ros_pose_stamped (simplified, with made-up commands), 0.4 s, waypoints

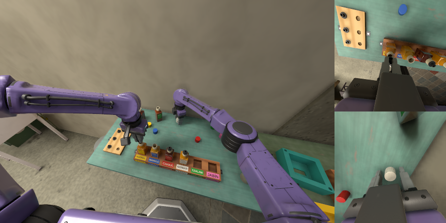R 629 -27 763, 0 0 -100, 93 36 0, 50. L 382 158 907, 0 0 -100, -15 -99 0, 10. Base. Head 5 46. Camera 130 7 1360, 69 6 -72, 9 -100 0
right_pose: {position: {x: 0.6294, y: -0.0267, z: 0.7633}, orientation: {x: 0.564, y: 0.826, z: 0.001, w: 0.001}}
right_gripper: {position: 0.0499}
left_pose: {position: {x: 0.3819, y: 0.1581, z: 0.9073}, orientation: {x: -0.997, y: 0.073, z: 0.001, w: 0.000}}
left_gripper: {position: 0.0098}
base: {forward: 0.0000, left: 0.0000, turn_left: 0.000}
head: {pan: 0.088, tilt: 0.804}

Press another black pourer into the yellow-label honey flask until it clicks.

left_pose: {position: {x: 0.3822, y: 0.1583, z: 0.8971}, orientation: {x: -0.997, y: 0.073, z: 0.001, w: 0.000}}
left_gripper: {position: 0.0060}
head: {pan: 0.090, tilt: 0.804}
